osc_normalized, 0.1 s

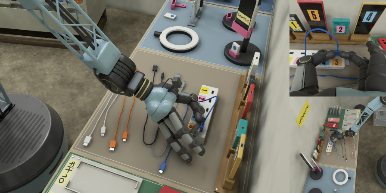R 998 -70 58, 89 0 -46, -2 -100 -3, 9, tips 0 -18 159, 30 95 176, 0 14 161, -30 95 176. Camera 1022 -598 721, -23 64 -73, 94 33 -1

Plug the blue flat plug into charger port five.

[0.000, 0.000, 0.017, 0.001, -0.008, 0.000, 1.00, 0.000, -0.053, 0.031, 0.000, 0.000, 0.000, 0.000, 0.075, 0.044, 0.000, 0.000, 0.000]
